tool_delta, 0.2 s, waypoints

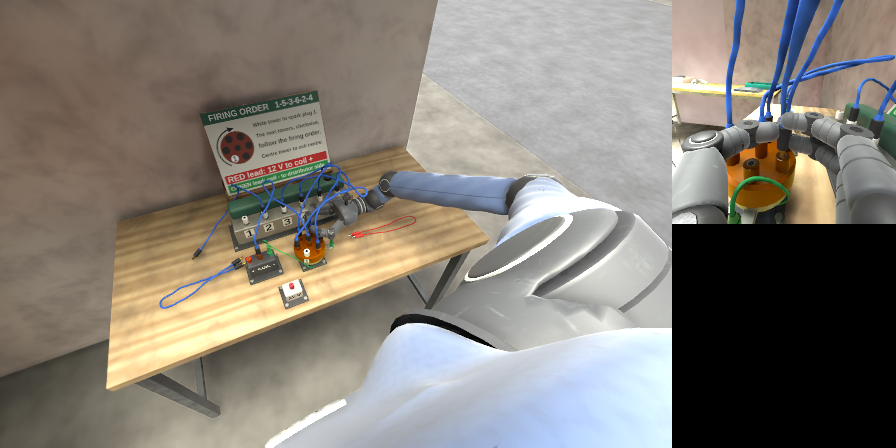R -93 762 628, -88 -2 -48, -48 0 88, 4, tips 0 -16 159, 15 5 159, -15 16 161. Base. Head -38 50. Camera 900, 0 77 64, 100 0 0

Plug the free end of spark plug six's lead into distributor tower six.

R496500502500500500496t500517488i500488493m500485492 B500500500
